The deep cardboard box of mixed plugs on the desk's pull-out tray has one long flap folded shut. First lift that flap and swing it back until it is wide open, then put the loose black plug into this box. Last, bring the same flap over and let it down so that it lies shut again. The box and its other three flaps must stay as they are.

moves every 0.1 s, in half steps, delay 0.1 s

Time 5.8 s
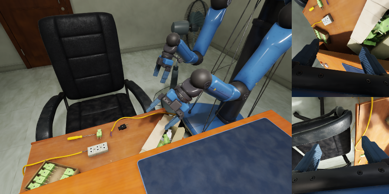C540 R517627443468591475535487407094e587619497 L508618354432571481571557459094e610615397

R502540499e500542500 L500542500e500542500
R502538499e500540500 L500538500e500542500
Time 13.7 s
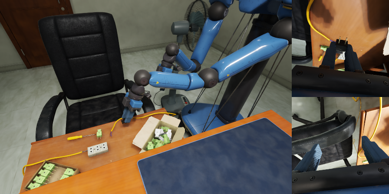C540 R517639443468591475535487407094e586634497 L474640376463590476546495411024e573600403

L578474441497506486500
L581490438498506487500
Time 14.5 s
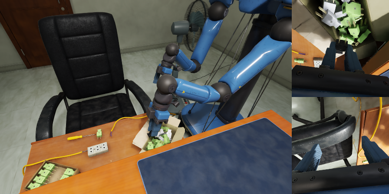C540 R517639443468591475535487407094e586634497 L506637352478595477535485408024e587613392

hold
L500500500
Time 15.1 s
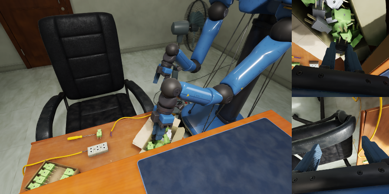C540 R517639443468591475535487407094e586634497 L509638349479595477535485407024e589614391

L505536502
L501526502500500500510
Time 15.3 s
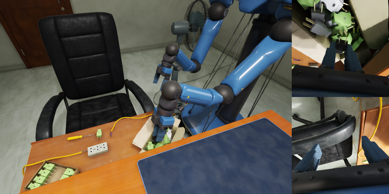C540 R517639443468591475535487407094e586634497 L510642349479595477535485407024e590616392

L501512502500500500508
L501504502
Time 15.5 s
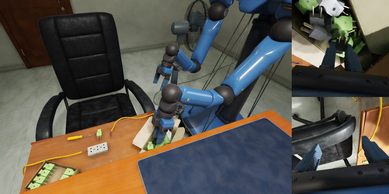C540 R517639443468591475535487407094e586634497 L510645349480595477535485407024e591617392

hold
hold
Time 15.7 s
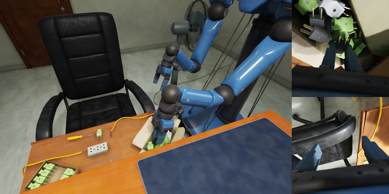C540 R517639443468591475535487407094e586634497 L510646349480595477535485407028e591617392

hold
hold
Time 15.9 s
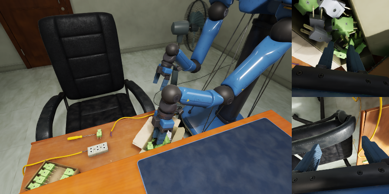C540 R517639443468591475535487407094e586634497 L510646349480595477535485407032e591617392

hold
L497474504497498499500
L495450507495494498528
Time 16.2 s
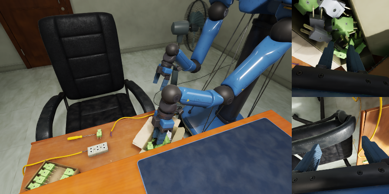C540 R517639443468591475535487407094e586634497 L510646349480595477535485407032e591617392

L490446512490484498500
L488458517487476495500
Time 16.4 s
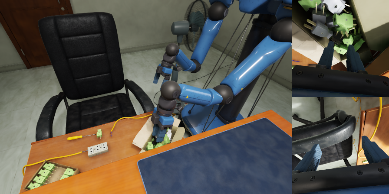C540 R517639443468591475535487407094e586634497 L509641350481595475537483409032e589615393

L483466524483472493500
L480474528481470494500
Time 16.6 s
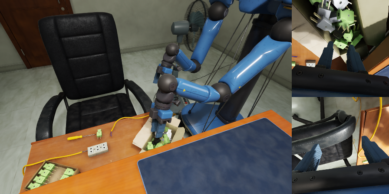C540 R517639443468591475535487407094e586634497 L508636352484594468544478413040e586613395

L477480531482470495500
L476484532484472495500
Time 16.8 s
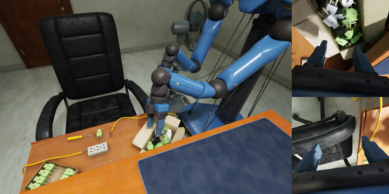C540 R517639443468591475535487407094e586634497 L506633355491591460553471421060e582610398

L477488534483472493500
L477494534481470494500
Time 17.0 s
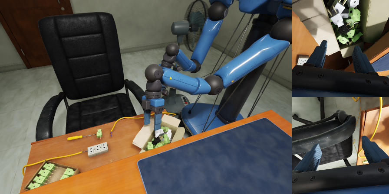C540 R517639443468591475535487407094e586634497 L503631358498589454561465429060e578606401

L474504533482472495500
L474512528484474495500
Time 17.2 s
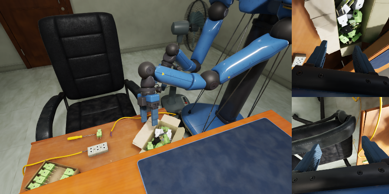C540 R517639443468591475535487407094e586634497 L500630362506585448568458439060e574601405

L482528518487478495500
L491544509489482496500
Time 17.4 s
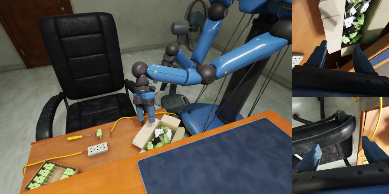C540 R517639443468591475535487407094e586634497 L497632365513582444572453449060e569594407

L506548499
L517540494
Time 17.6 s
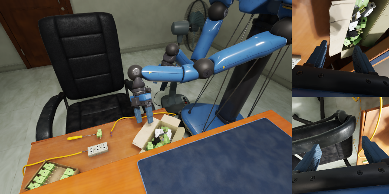C540 R517639443468591475535487407094e586634497 L496637366518579441575450457060e565586408

L514526493
L505508497
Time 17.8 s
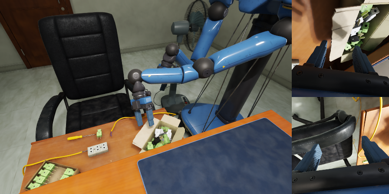C540 R517639443468591475535487407094e586634497 L498641366519578441575450458060e566589408

L502500499500500500500
hold
